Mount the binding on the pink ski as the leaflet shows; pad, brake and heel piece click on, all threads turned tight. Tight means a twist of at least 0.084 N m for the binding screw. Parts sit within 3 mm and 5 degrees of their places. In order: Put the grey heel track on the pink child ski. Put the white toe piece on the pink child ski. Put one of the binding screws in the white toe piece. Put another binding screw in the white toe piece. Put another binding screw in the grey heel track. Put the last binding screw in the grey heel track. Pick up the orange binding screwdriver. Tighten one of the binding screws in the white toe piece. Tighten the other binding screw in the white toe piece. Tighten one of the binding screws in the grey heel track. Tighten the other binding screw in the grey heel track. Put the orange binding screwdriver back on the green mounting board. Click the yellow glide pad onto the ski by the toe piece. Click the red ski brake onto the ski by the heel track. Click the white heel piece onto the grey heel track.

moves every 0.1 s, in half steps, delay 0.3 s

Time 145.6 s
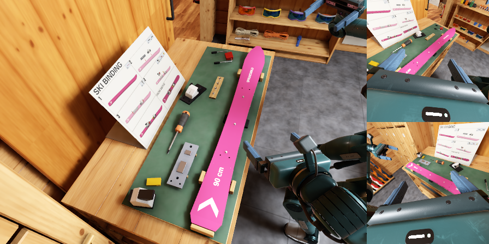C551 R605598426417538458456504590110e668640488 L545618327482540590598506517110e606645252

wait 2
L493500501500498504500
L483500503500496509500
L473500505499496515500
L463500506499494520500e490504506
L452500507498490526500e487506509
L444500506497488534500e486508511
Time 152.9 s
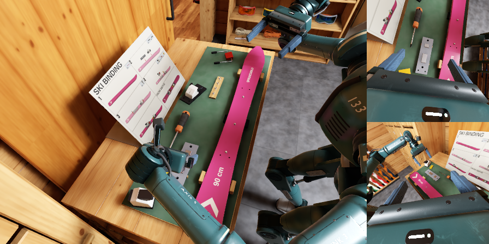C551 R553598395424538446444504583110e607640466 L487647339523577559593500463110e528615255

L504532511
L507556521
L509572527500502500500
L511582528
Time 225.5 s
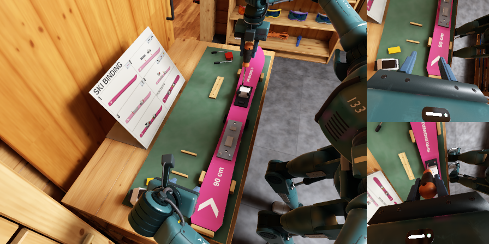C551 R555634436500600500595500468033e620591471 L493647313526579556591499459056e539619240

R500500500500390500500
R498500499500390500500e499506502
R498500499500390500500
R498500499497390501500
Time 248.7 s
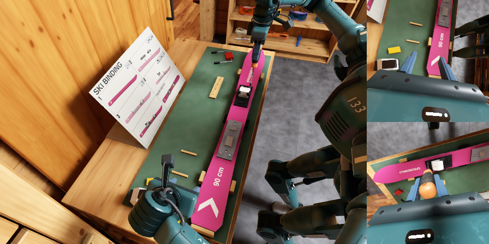C551 R562633433501600499461500408033e620602474 L493647313526579556591499459056e539619240

R500510500
R500512500500508500500
R500508500500546500500
R500508500500580500500e507490499
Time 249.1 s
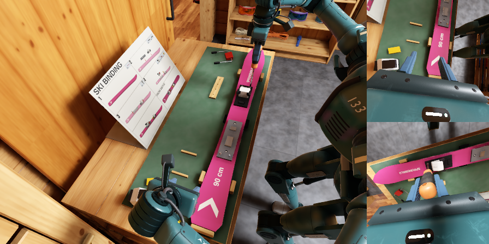C551 R562634433501600499461500408033e620603474 L493647313526579556591499459056e539619240

R500506500498560499500
hold
R500506500500504500500
hold
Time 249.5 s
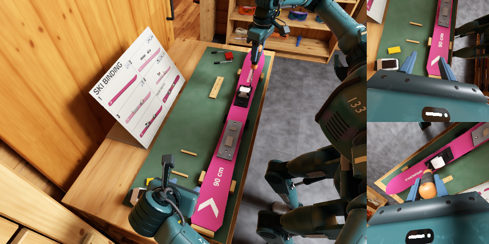C551 R562634433500600500430500428033e621602474 L494647313526579556591499459056e539619240

hold
R498506499498544499500
R497506501498588499500
R498506499500608500500
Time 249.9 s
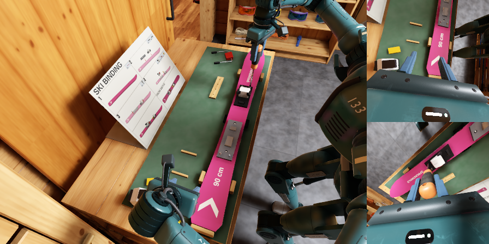C551 R562634433500600500427500432033e622601474 L494647313526579556591499459056e539620240

R500506500500608500500
R499506502500610500500e509488500
R499506502498608499500
R499506502500608500500
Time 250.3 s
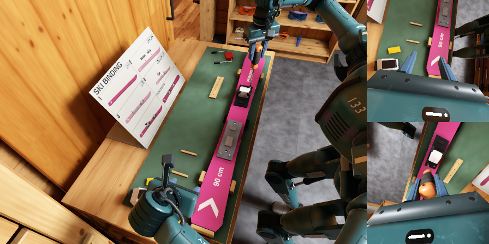C551 R562634433500600500401500487033e622601474 L494647313526579556591499459056e539620240

R500504500500610500500
R499504502500610500500
R499504502500608500500e507490499
R500504500500608500500
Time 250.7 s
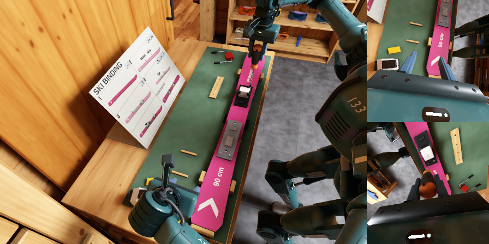C551 R562634433500600499422500562033e623599474 L494647313526579556591499459056e539619240

R500504500500608500500
R502504501500608500500
R502504501500608500500e507488499
R500504500500608500500
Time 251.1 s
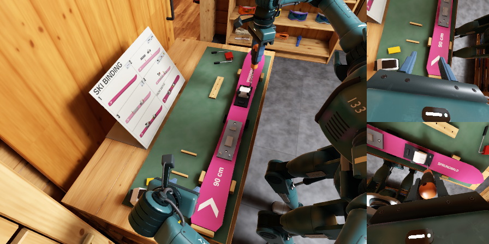C551 R562635433499600500490500600033e624597473 L494647313526579556591499459056e539620240

R500504500500610500500
R500504500500608500500
R500504500500606500500e504490497
R500504500500608500500
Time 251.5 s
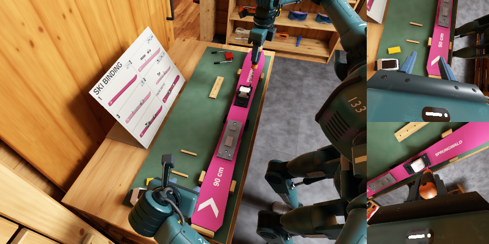C551 R562635433499600500565500576033e624595473 L494647313526579556591499459056e539619240

R500504500500610500500
R500504500500608500500e504488497
R500502500500598500500
R500494500500548500500
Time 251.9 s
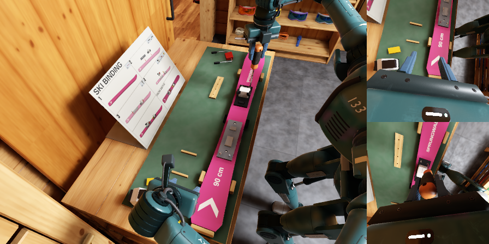C551 R562635433500600501600500506033e625593473 L494647313526579556591499459056e539619240

R500488500500488500500
R500488500500436500500
R500494500500404500500
R499500502500392500500e499508502
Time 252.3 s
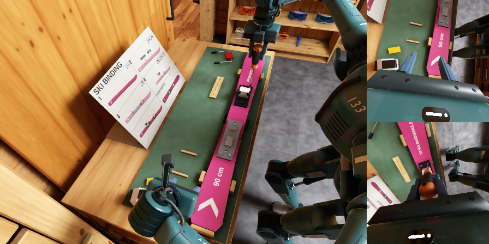C551 R562634433500600500590500457033e625591472 L493647313526579556591499459056e539619240

R499500502500390500500
R498500499500390500500
R498500499500390500500
R500500500498388499500e499506502
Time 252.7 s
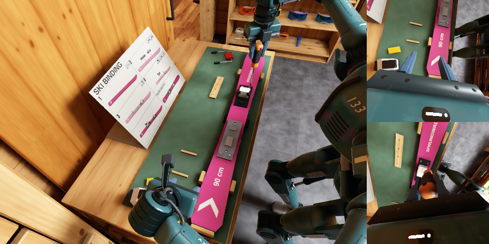C551 R562633433500600500597500525033e625592472 L493647313526579556591499459056e539619240

R500500500498390499500
R498498499499390502500
R498500499499390502500
R500500500500390500500
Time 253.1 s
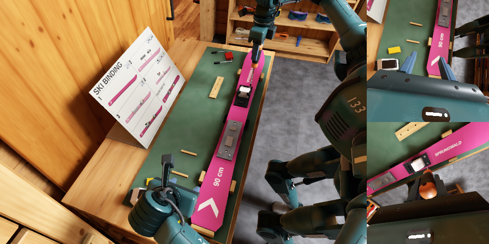C551 R562633433500600500547500588033e624595473 L493647313526579556591499459056e539619240

R500500500500390500500e497506501
R500500500500390500500
R501500498500390500500
R501500498498390499500
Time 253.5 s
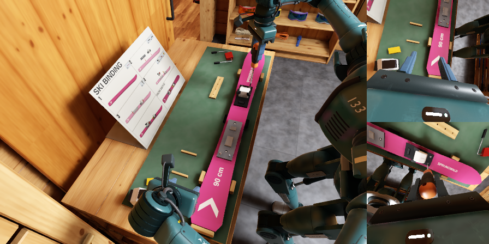C551 R562633433499600499467500594033e623597473 L493647313526579556591499459056e539619240

R501500498498388499500e497506501
R500500500500390500500
R500500500499390502500
R500500500500388500500
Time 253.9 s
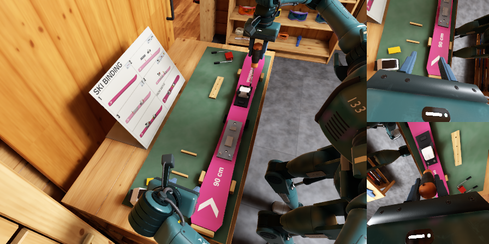C551 R562633433500600499408501540033e622599474 L493647313526579556591499459056e539619240

R500500500500388500500e496504500
R501500498500390500500
R503500499500394500500
R502508501500420500500
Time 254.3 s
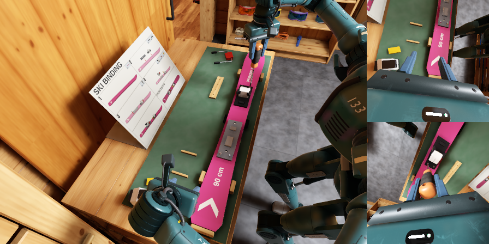C551 R562633433500600499409500459033e621601474 L493647313526579556591499459056e539619240

R500514500500448500500
R500510500500474500500
R500504500
hold
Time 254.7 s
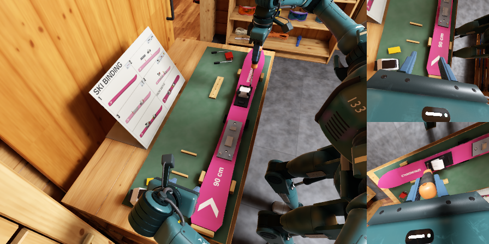C551 R562634433501600499454500411033e620603474 L493647313526579556591499459056e539619240

hold
R500504500500546500500
R498504499500590500500e506492501
R498504499500608500500
R498504499500612500500
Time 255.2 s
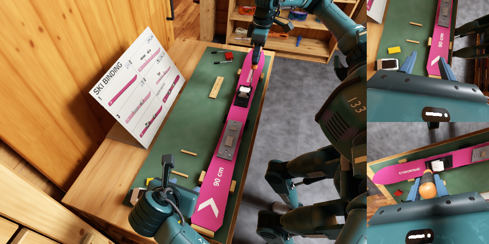C551 R562635433500600500461500408033e620604474 L494647313526579556591499459056e539619240

R500504500500612500500e509490500
R499504502500610500500
R499504502500610500500
R499504502500610500500
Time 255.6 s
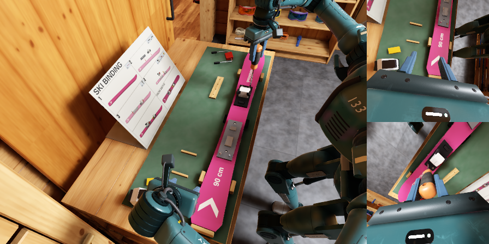C551 R562635433500600499410500457033e621602474 L494647313526579556591499459056e539619240

R499504502500610500500e509488500
R500504500500612500500
R500504500500610500500
R500504500500610500500
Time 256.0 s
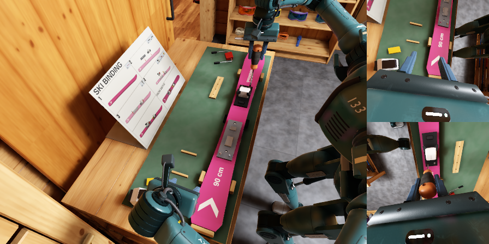C551 R562635433500600499406500535033e622600474 L494647313526579556591499459056e539620240

R501504503500610500500
R502504501500610500500e507490499
R502504501500612500500
R500504500500610500500
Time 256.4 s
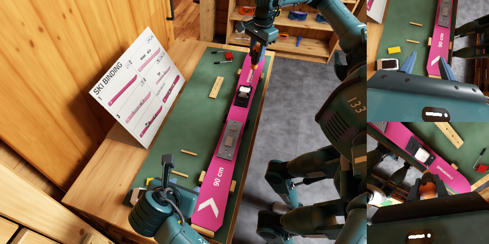C551 R562635433499600500461500592033e623598474 L494647313526579556591499459056e539619240

R500504500500610500500
R500504500500610500500e505488498
R502504501500610500500
R502504501500608500500
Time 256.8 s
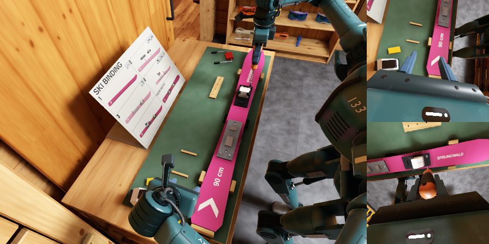C551 R562635433499600500539500592033e624597473 L494647313526579556591499459056e539619240

R500504500500610500500
R500504500500612500500e504488497
R500504500500610500500
R501504498500600500500
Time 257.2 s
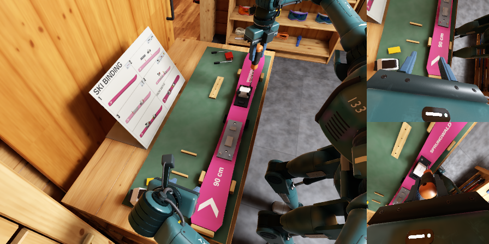C551 R562635433499600500593501536033e625595473 L494647313526579556591499459056e539619240

R500496500500550500500
R500488500500490500500
R500488500500438500500
R500496500500406500500e498500499
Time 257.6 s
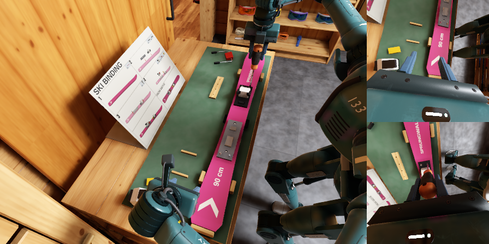C551 R562635433500600500592500460033e625592472 L494647313526579556591499459056e539619240

R499500502500392500500
R497500501500390500500
R500500500500388500500
R500500500500388500500
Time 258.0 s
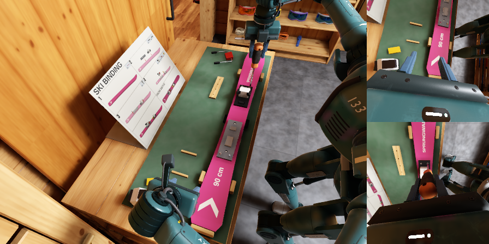C551 R562633433500600501600500495033e625593472 L493647313526579556591499459056e539619240

R500500500500390500500
R498500499498392499500e497506501
R498500499498390499500
R498500499499390502500
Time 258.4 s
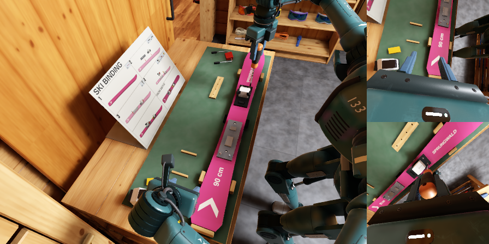C551 R562633433499600500571500570033e624595473 L493647313526579556591499459056e539619240

R500500500499388502500
R500498500500390500500e497504501
R500500500500390500500
R499500497500390500500
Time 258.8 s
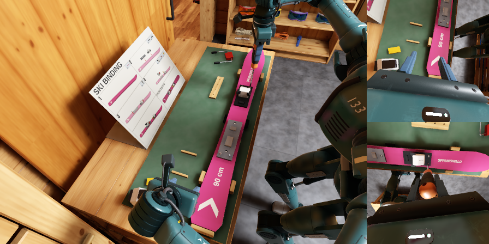C551 R562634433499600499498501600033e623597473 L493647313526579556591499459056e539619240

R501500498500388500500
R500500500500390500500
R500500500498388499500e497506501
R501500498498390499500
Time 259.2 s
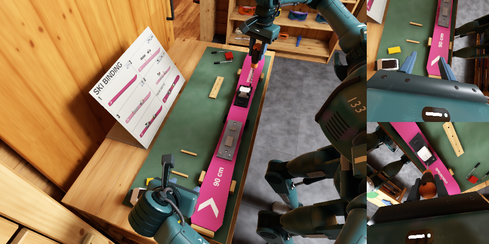C551 R562634433499600499425500566033e622599474 L493647313526579556591499459056e539619240

R501498498500388500500
R500500500500388500500
R500500500500390500500e497506501
R503502499499394502500
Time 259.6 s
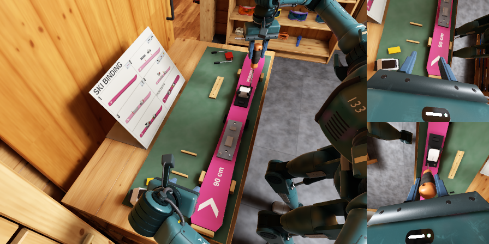C551 R562634433500600498401500490033e621601474 L493647313526579556591499459056e539619240

R503508499500420500500
R500514500500450500500
R500510500500474500500
R500506500
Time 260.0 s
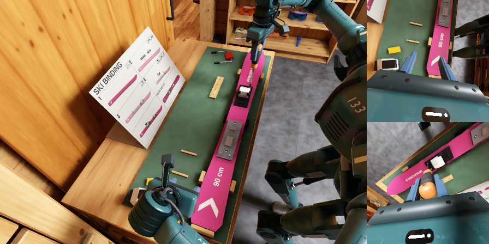C551 R562634433500600499440500420033e620603474 L493647313526579556591499459056e539619240

hold
hold
hold
R500506500500546500500
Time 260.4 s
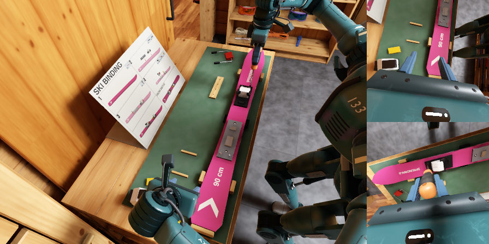C551 R562635433500600500461500408033e620604474 L494647313526579556591499459056e539619240

R498506499500590500500e506492501
R498506499500606500500
R499506502500610500500
R499506502498610499500
R499506502500612500500e509488500
